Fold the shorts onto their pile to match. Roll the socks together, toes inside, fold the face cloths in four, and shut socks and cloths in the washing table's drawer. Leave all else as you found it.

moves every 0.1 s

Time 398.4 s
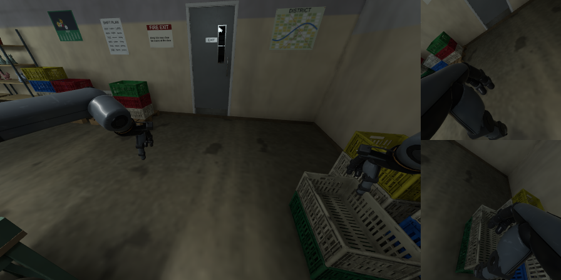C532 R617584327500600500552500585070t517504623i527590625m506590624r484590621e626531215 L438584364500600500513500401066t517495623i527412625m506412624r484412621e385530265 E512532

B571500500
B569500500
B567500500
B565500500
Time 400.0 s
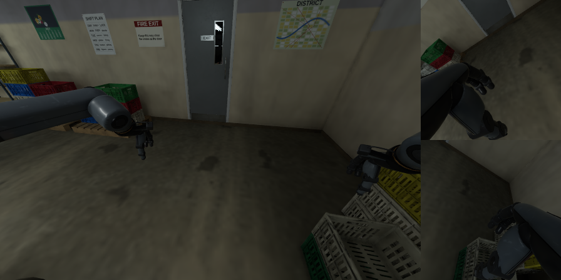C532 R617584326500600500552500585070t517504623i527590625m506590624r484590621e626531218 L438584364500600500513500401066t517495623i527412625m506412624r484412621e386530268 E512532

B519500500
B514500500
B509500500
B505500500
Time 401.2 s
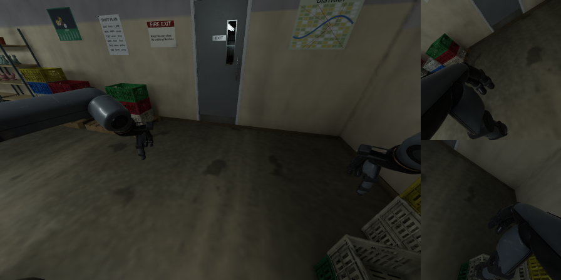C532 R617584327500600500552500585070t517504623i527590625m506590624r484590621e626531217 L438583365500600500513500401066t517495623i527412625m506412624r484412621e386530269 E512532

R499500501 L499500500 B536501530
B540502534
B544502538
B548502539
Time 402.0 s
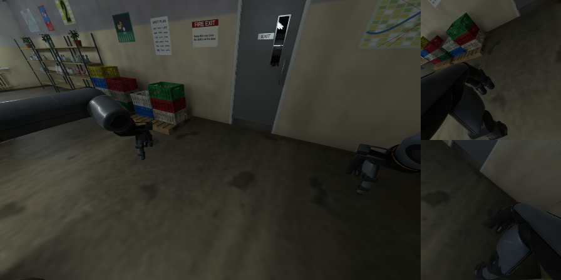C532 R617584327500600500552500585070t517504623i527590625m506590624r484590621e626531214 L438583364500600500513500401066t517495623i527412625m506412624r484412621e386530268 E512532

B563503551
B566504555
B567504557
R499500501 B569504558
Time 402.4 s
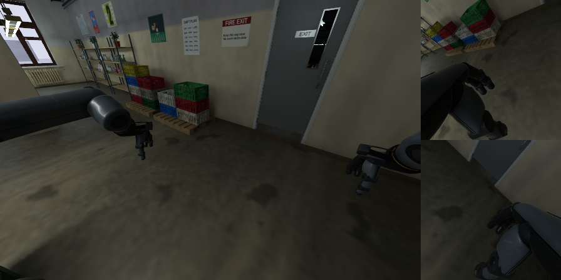C532 R617584327500600500552500585070t517504623i527590625m506590624r484590621e625531213 L438583364500600500513500401066t517495623i527412625m506412624r484412621e386530268 E512532

L498501500 B571504558
B572504560
B573505562
B573505562
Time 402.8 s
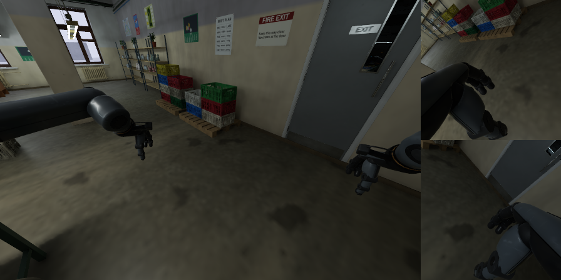C532 R617584327500600500552500585070t517504623i527590625m506590624r484590621e625531212 L438583364500600500513500401066t517495623i527412625m506412624r484412621e386531268 E512532

B574505561
B574505560
B574505561
B573505560
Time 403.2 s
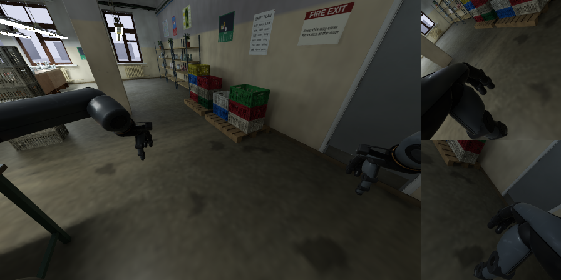C532 R617584327500600500552500585070t517504623i527590625m506590624r484590621e626530220 L438584364500600500513500401066t517495623i527412625m506412624r484412621e386531269 E512532

B572505559
B571505559
B569504556
B567504553
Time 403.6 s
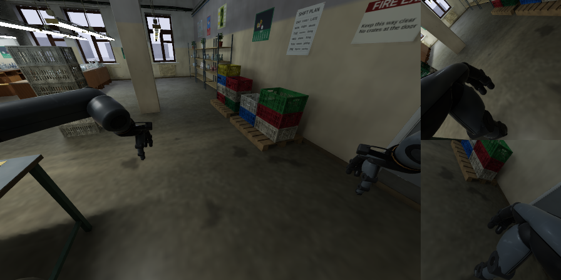C532 R617584327500600500552500585070t517504623i527590625m506590624r484590621e626530213 L438584364500600500513500401066t517495623i527412625m506412624r484412621e386531267 E512532

B566504553
B564504551
B561503547
B557503544
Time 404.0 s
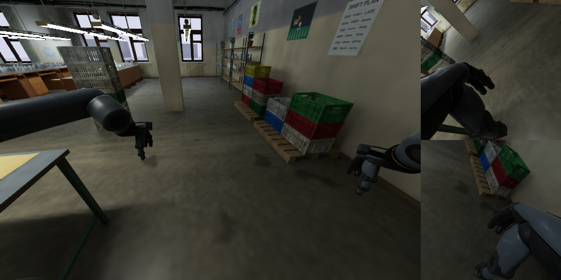C532 R617584327500600500552500585070t517504623i527590625m506590624r484590621e626530214 L438584364500600500513500401066t517495623i527412625m506412624r484412621e386530267 E512532

L500499499 B554502543
B552502541
B548502537
B545502535
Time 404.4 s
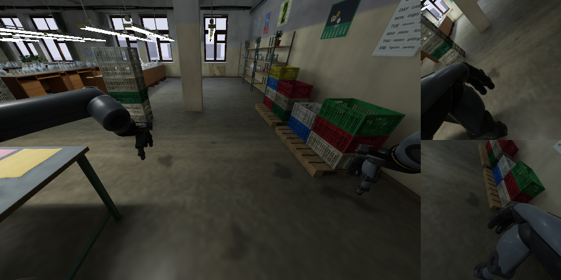C532 R617584327500600500552500585070t517504623i527590625m506590624r484590621e626530215 L438584364500600500513500401066t517495623i527412625m506412624r484412621e386530268 E512532

B541501530
R500499498 B537501527
B532501524
L501499499 B528500521
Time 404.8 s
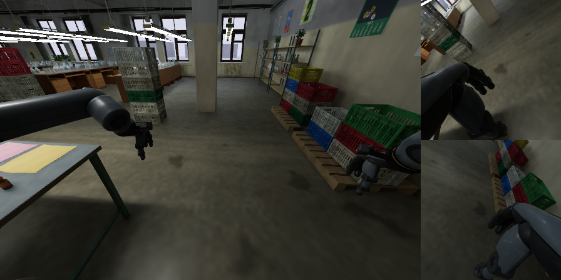C532 R617584327500600500552500585070t517504623i527590625m506590624r484590621e626530217 L438584364500600500513500401066t517495623i527412625m506412624r484412621e386530268 E512532

B524500516
B519500514
R501500498 B514500512
B510500508
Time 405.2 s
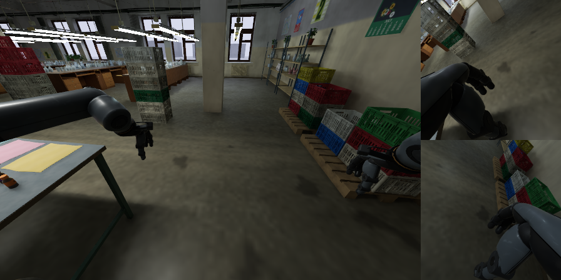C532 R617584326500600500552500585070t517504623i527590625m506590624r484590621e626531218 L438584364500600500513500401066t517495623i527412625m506412624r484412621e386530269 E512532

B506500505
B503500503
R500499500 B504500503
B509500502
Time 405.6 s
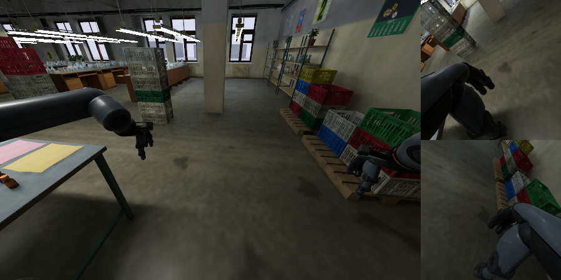C532 R617584327500600500552500585070t517504623i527590625m506590624r484590621e626531219 L438583365500600500513500401066t517495623i527412625m506412624r484412621e386530270 E512532

B516500501
B522500499
B527500498
B532500497
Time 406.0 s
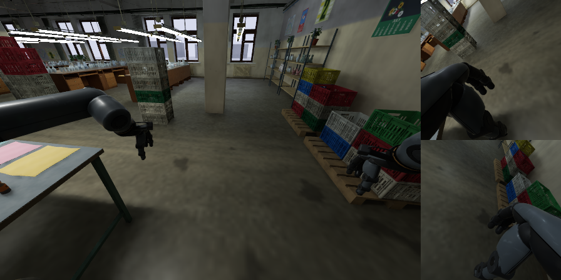C532 R617584327500600500552500585070t517504623i527590625m506590624r484590621e626531218 L438584364500600500513500401066t517495623i527412625m506412624r484412621e386530268 E512532

B537500497
B541499497
B546499497
B550499498
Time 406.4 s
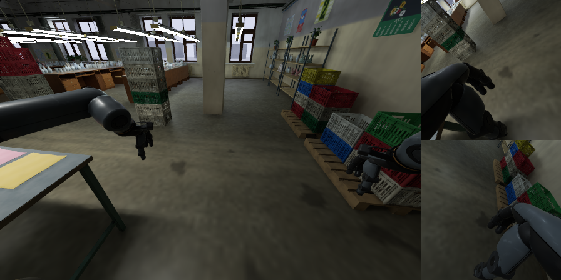C532 R617584327500600500552500585070t517504623i527590625m506590624r484590621e626531217 L438583365500600500513500401066t517495623i527412625m506412624r484412621e386530267 E512532

B555499500
B558500500
B561500500
B565500500
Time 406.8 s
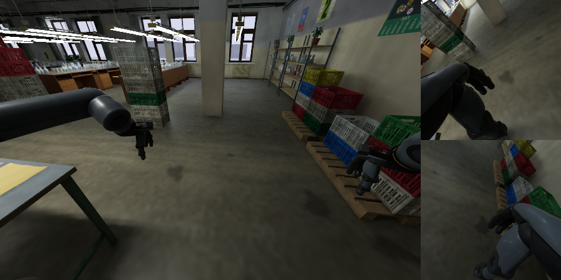C532 R617584327500600500552500585070t517504623i527590625m506590624r484590621e626531216 L438583365500600500513500401066t517495623i527412625m506412624r484412621e386530266 E512532

B567499499
B569499500
B571500501
B572500502
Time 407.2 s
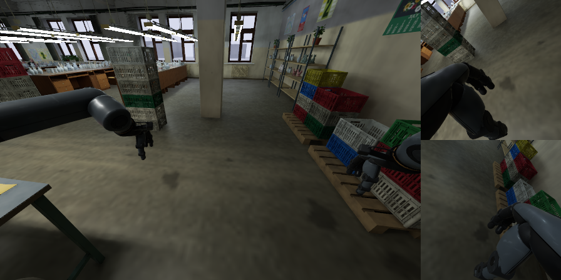C532 R617584327500600500552500585070t517504623i527590625m506590624r484590621e626531215 L438583364500600500513500401066t517495623i527412625m506412624r484412621e385530266 E512532

B573500500
B573500499
B573500500
B572500500
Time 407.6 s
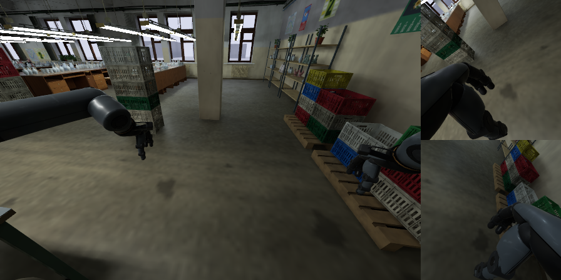C532 R617584327500600500552500585070t517504623i527590625m506590624r484590621e626531215 L438584364500600500513500401066t517495623i527412625m506412624r484412621e385530265 E512532

B572500500
B570500499
B569500499
B567500500
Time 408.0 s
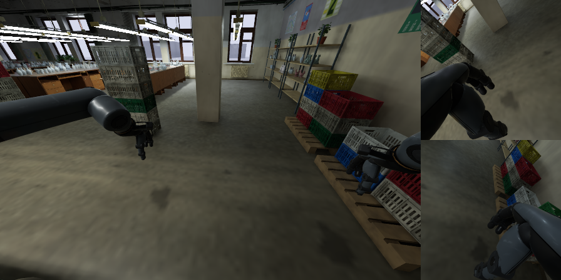C532 R617584327500600500552500585070t517504623i527590625m506590624r484590621e626531216 L438584364500600500513500401066t517495623i527412625m506412624r484412621e385530265 E512532

B564500500
B561500500
B557500499
L500499499 B554500500
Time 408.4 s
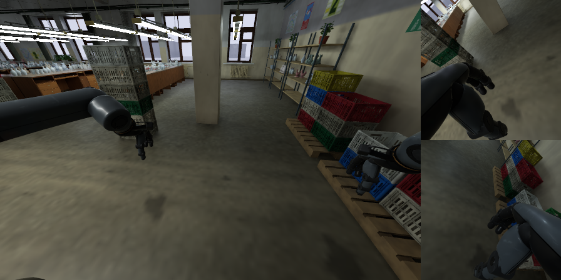C532 R617584327500600500552500585070t517504623i527590625m506590624r484590621e626531216 L438584364500600500513500401066t517495623i527412625m506412624r484412621e386530266 E512532

B550500500
B546500500
B541500499
B536500500
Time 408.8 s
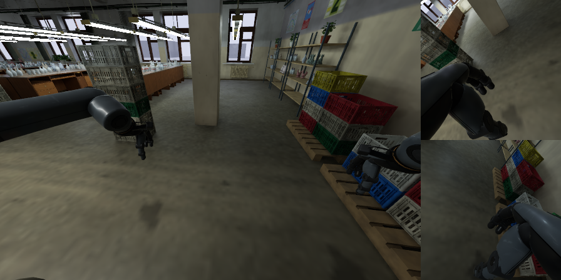C532 R617584326500600500552500585070t517504623i527590625m506590624r484590621e626531217 L438584364500600500513500401066t517495623i527412625m506412624r484412621e386530267 E512532

B531500500
B526500500
B521500500
B515500500
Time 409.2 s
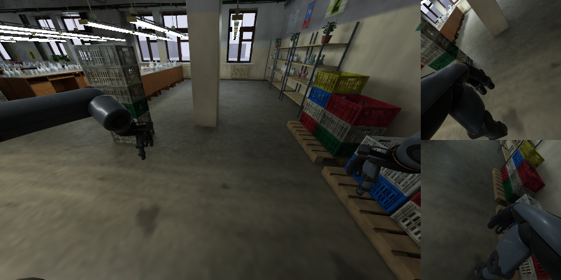C532 R617584326500600500552500585070t517504623i527590625m506590624r484590621e626531218 L438584364500600500513500401066t517495623i527412625m506412624r484412621e386530268 E512532

B509500500
hold
hold
hold
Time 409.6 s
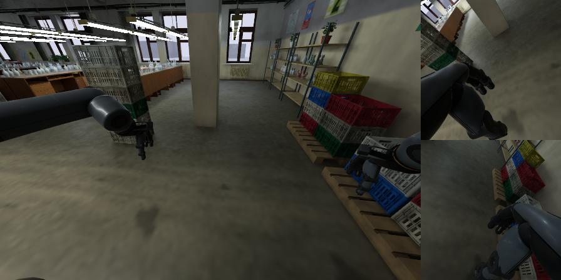C532 R617584327500600500552500585070t517504623i527590625m506590624r484590621e627531220 L438583365500600500513500401066t517495623i527412625m506412624r484412621e386530270 E512532

hold
hold
E501500
E516500
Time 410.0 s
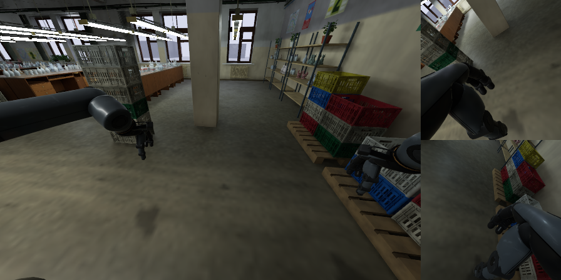C532 R617584326500600500552500585070t517504623i527590625m506590624r484590621e627531219 L438584364500600500513500401066t517495623i527412625m506412624r484412621e386530269 E512532

E542500
E567500
E575500
E559500
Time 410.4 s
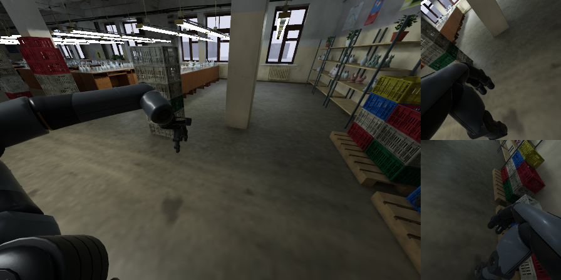C532 R639584293500600500573500569070t517504623i527590625m506590624r484590621e620531187 L477584377500600500486500401066t517495623i527412625m506412624r484412621e401530299 E527532

hold
hold
hold
hold
hold
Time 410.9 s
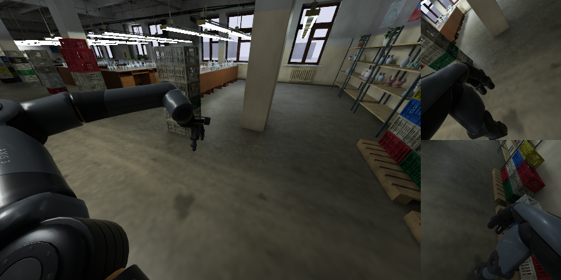C532 R644584282500600500578500563070t517504623i527590625m506590624r484590621e616531178 L489584378500600500478500402066t517495623i527412625m506412624r484412621e407530307 E532532

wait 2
B501500500
B504500502
B508500505
B512500509
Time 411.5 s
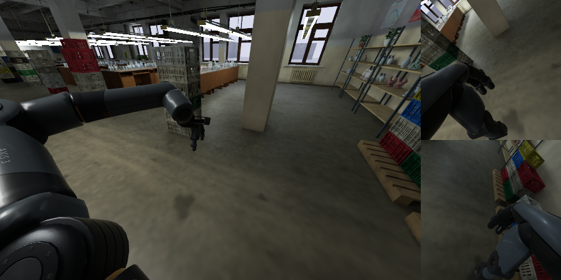C532 R644584282500600500578500563070t517504623i527590625m506590624r484590621e617531179 L489583378500600500478500402066t517495623i527412625m506412624r484412621e408530307 E532532

B515500512
B519500515
B523500517
B527501520
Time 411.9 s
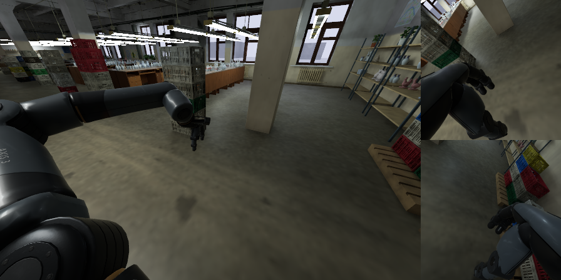C532 R644584282500600500578500563070t517504623i527590625m506590624r484590621e616531178 L489583378500600500478500402066t517495623i527412625m506412624r484412621e407530307 E532532

L500501501 B530501522
R500500502 B533501524
B537501525
B541501529
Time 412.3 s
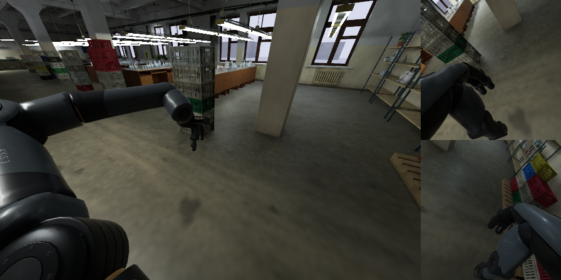C532 R644584282500600500578500563070t517504623i527590625m506590624r484590621e616531178 L488583378500600500478500402066t517495623i527412625m506412624r484412621e407530307 E532532

L500500501 B544501531
B546501533
B549502536
R499500500 B553502539
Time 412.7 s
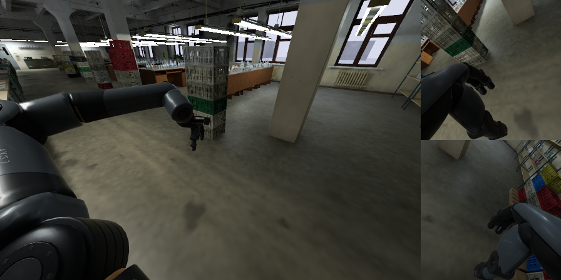C532 R644584282500600500578500563070t517504623i527590625m506590624r484590621e616531178 L488583378500600500478500402066t517495623i527412625m506412624r484412621e407530307 E532532

B555502540
B557502540
B560503543
B563503545
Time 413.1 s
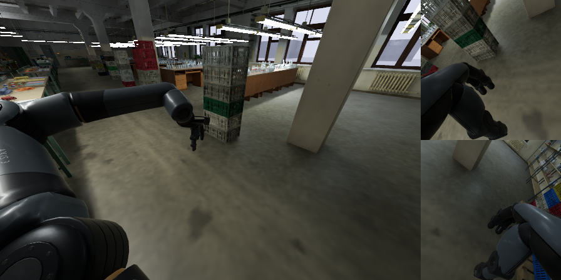C532 R644584282500600500578500563070t517504623i527590625m506590624r484590621e616531178 L488583378500600500478500402066t517495623i527412625m506412624r484412621e407530307 E532532

B564503545
L499501501 B566503545
B568503548
B570503550
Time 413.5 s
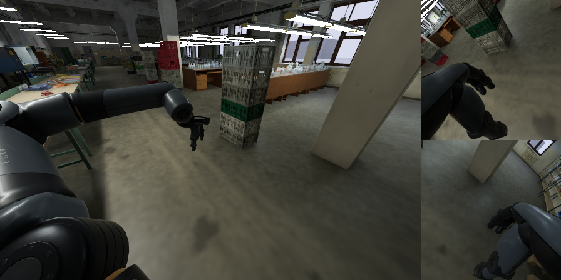C532 R644584282500600500578500563070t517504623i527590625m506590624r484590621e616531178 L488583378500600500478500402066t517495623i527412625m506412624r484412621e407531307 E532532

B571504551
B572504552
B573504551
R499499501 B574504551
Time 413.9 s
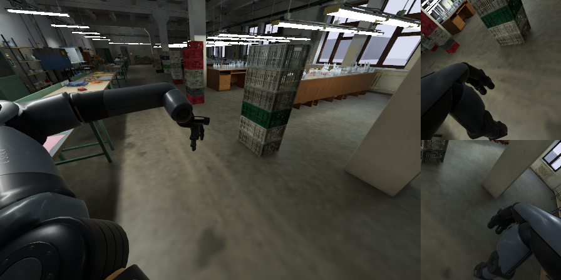C532 R644584282500600500578500563070t517504623i527590625m506590624r484590621e616531178 L488583378500600500478500402066t517495623i527412625m506412624r484412621e407531306 E532532

B574504552
B574504553
B575504553
B575504553
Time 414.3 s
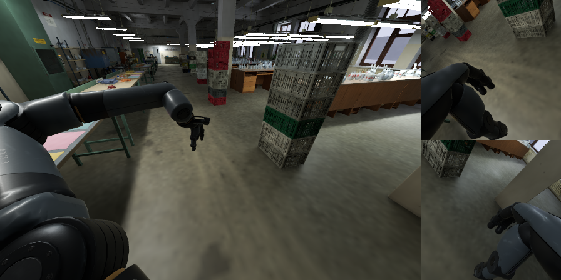C532 R644584282500600500578500563070t517504623i527590625m506590624r484590621e616530178 L488583378500600500478500402066t517495623i527412625m506412624r484412621e407531306 E532532

B575504553
B574504553
B573504552
B573504551
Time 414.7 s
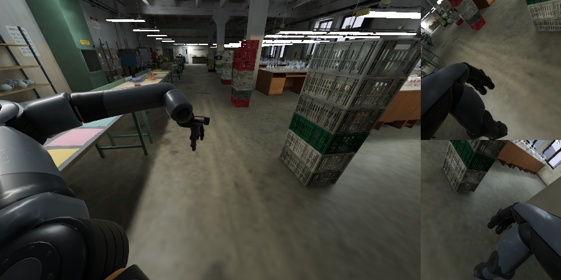C532 R644584282500600500578500563070t517504623i527590625m506590624r484590621e616530178 L488583378500600500478500402066t517495623i527412625m506412624r484412621e407530306 E532532

B572504551
B571504550
B570504548
B568504547
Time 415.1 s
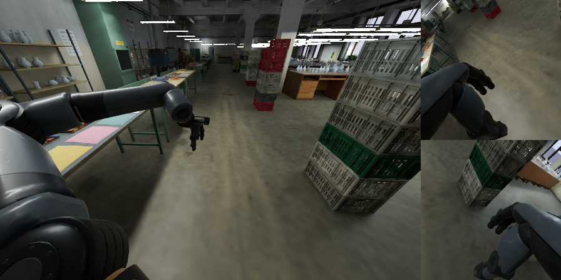C532 R644584282500600500578500563070t517504623i527590625m506590624r484590621e616530178 L488583378500600500478500402066t517495623i527412625m506412624r484412621e407530306 E532532

B566503546
R499499499 B564503543
B562503542
B560503541
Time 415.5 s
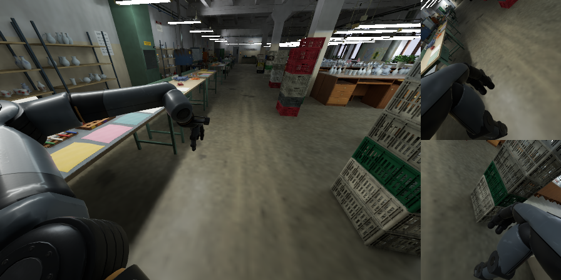C532 R644584282500600500578500563070t517504623i527590625m506590624r484590621e616530178 L488584378500600500478500402066t517495623i527412625m506412624r484412621e407530306 E532532

B558503539
B555502536
B552502534
B549502532
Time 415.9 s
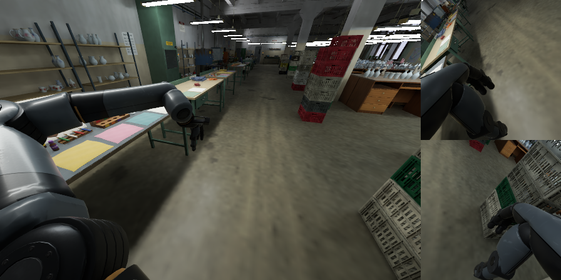C532 R644584282500600500578500563070t517504623i527590625m506590624r484590621e616530178 L488584378500600500478500402066t517495623i527412625m506412624r484412621e407530306 E532532

B546502531
B543501527
B540501525
R500500499 B537501523
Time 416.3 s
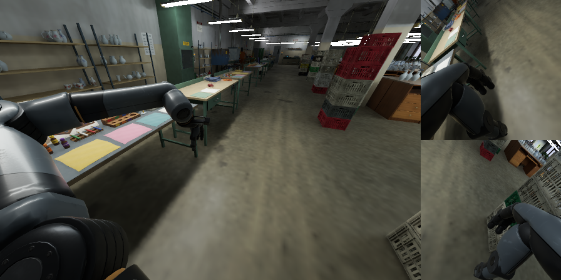C532 R644584282500600500578500563070t517504623i527590625m506590624r484590621e616530178 L488584378500600500478500402066t517495623i527412625m506412624r484412621e407530306 E532532

L500499499 B534501522
B530500518
R500499498 L501500499 B527500516
L501499499 B523500514
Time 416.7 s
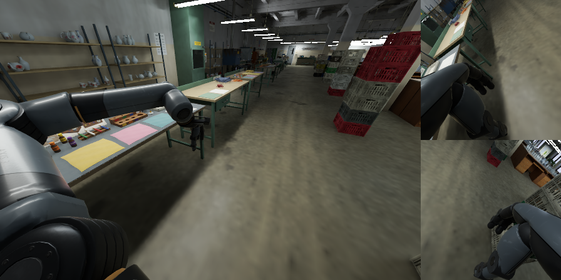C532 R644584282500600500578500563070t517504623i527590625m506590624r484590621e616531178 L489584378500600500478500402066t517495623i527412625m506412624r484412621e407530306 E532532

B519500512
B515500510
B512500509
B508500507
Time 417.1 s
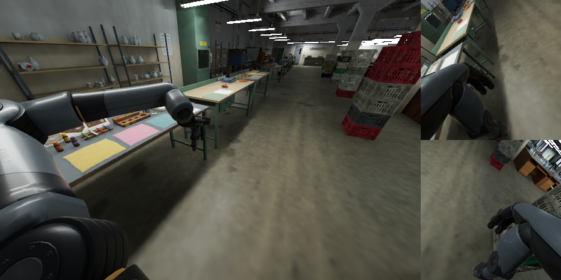C532 R644584282500600500578500563070t517504623i527590625m506590624r484590621e616531178 L489584378500600500478500402066t517495623i527412625m506412624r484412621e407530307 E532532

B504500504
B502500502
B503500502
B507500502
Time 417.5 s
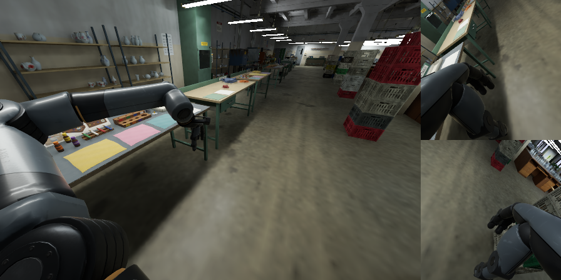C532 R644584282500600500578500563070t517504623i527590625m506590624r484590621e616531178 L489583378500600500478500402066t517495623i527412625m506412624r484412621e407530307 E532532

L500501501 B512500502
B516500501
B520500499
B524500498
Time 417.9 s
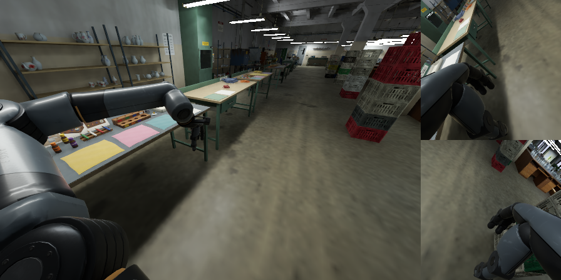C532 R644584282500600500578500563070t517504623i527590625m506590624r484590621e616531178 L489583378500600500478500402066t517495623i527412625m506412624r484412621e407530307 E532532

R500500500 B528500498
B531500498
B535500498
B539500499
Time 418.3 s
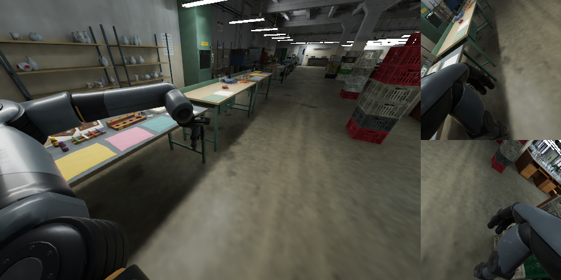C532 R644584282500600500578500563070t517504623i527590625m506590624r484590621e616531178 L489583378500600500478500402066t517495623i527412625m506412624r484412621e407530307 E532532

B542500499
B545500500
B548500500
B552500500
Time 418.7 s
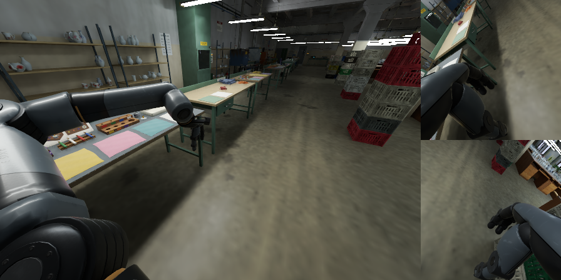C532 R644584282500600500578500563070t517504623i527590625m506590624r484590621e616531178 L489583378500600500478500402066t517495623i527412625m506412624r484412621e407530307 E532532

B555499500
B557499500
B560500502
B562500503
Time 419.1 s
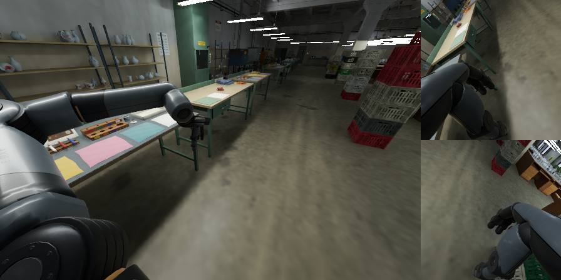C532 R644584282500600500578500563070t517504623i527590625m506590624r484590621e616531178 L489583378500600500478500402066t517495623i527412625m506412624r484412621e407530307 E532532

B565500502
B567500501
B568500502
B569500502
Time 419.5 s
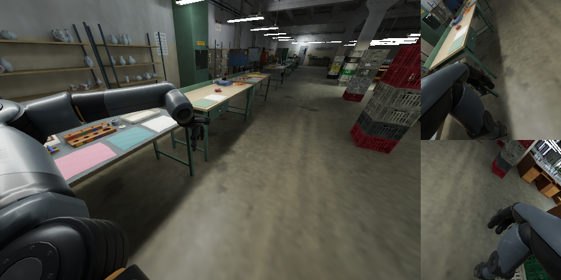C532 R644584282500600500578500563070t517504623i527590625m506590624r484590621e616531178 L489584378500600500478500402066t517495623i527412625m506412624r484412621e407530307 E532532

B571500501
B573500502
B574500502
B574500502
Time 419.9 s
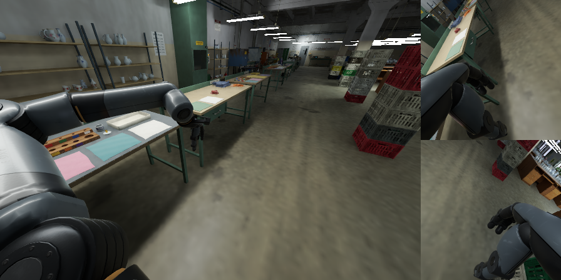C532 R644584282500600500578500563070t517504623i527590625m506590624r484590621e618531182 L489583378500600500478500402066t517495623i527412625m506412624r484412621e409530310 E532532

B574500502
B575500502
B575500502
B575500501
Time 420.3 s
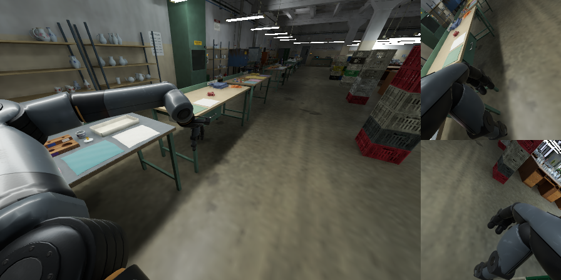C532 R644584282500600500578500563070t517504623i527590625m506590624r484590621e616531178 L489583378500600500478500402066t517495623i527412625m506412624r484412621e407530307 E532532

B574500501
B574500501
B573500502
B572500502
